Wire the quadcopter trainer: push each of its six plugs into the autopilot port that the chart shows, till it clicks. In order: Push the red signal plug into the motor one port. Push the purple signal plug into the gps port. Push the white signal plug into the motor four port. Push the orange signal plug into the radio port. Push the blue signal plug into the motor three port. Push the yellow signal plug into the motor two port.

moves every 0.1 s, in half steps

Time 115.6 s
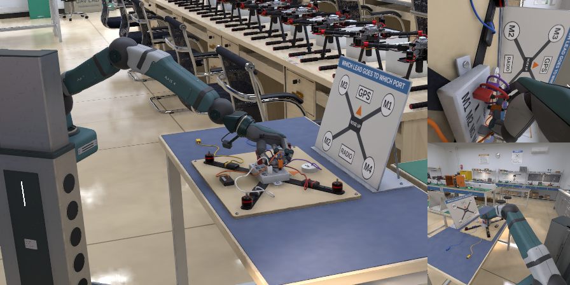C517 R538663707526562426596494529003t518534607i521558609m506545563e428590772

hold
hold
hold
hold
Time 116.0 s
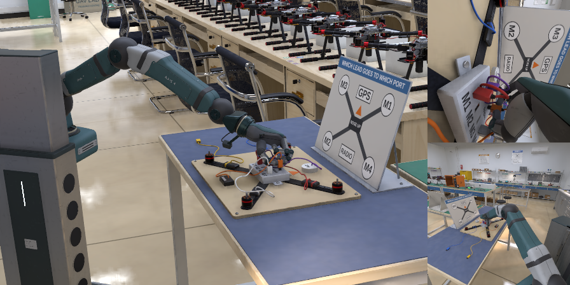C517 R538663707526562426596494529002t518534607i521558609m506545563e428590772

R499500496509506495500
R498500494515510490500
R499500496512508492500
hold
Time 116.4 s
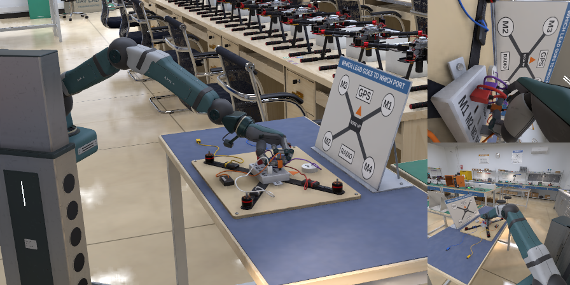C517 R538664707525566429596488523002t518534607i521557609m506545563e428590772

R500504500
R500508500
hold
Rt501511495i500489494
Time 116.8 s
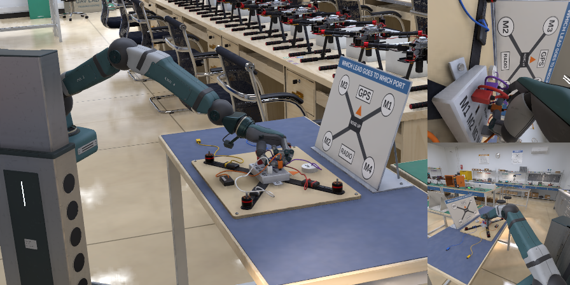C517 R538664707525566430597487523002t517534607i521558609m506545563e428591772

Rt501513493i500487492
Rt502514492i501485491
Rt502517491i501483489
R497506500t503518489i499482488
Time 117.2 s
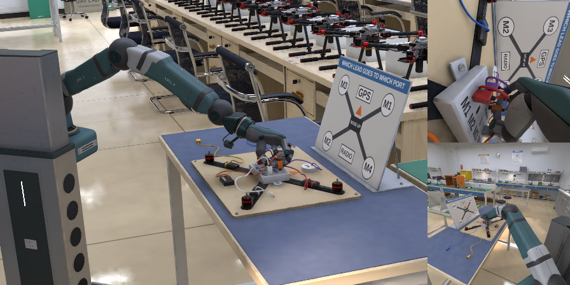C517 R538664707525566430597488523002t516534606i520558609m506545563e428591772

R500506500
R500508500i503481487
R500510500
R499512498
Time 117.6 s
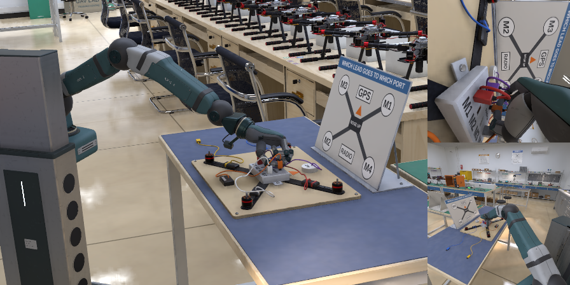C517 R538664707526566430596487523002t516534606i519558609m506545563e428591772

R499514498
R499516498
R499518498
R499518498
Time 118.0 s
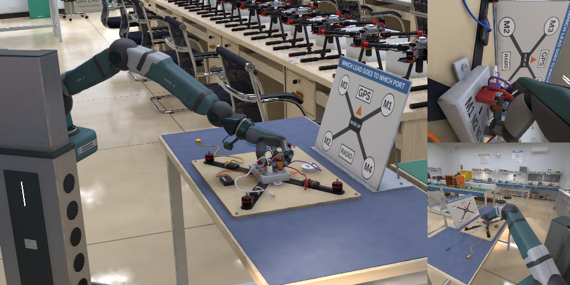C517 R538665707526566429596487523002t516534606i519558609m506545563e428591772

R499520498
R499520498
R499518498
hold
hold
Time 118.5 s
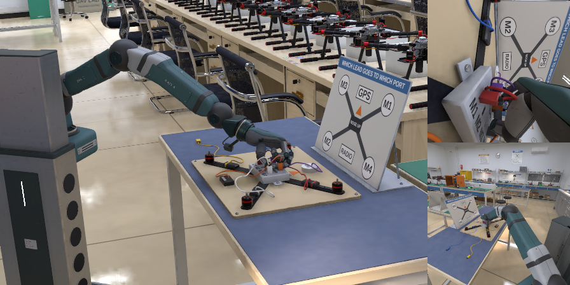C517 R538666707526566429596487523002t516534606i519558609m506545563e428592772

R499510498
R500504500500500500500
R500500500
R500496500
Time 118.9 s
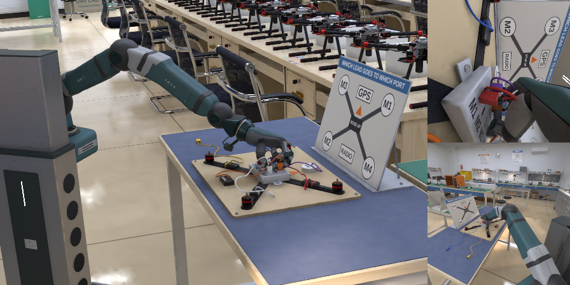C517 R538666707526566430596487523002t516534606i519558609m506545563e428591772

hold
R499496498t503514493i503484490
Rt502510495i502488493m500501499
Rt502509496
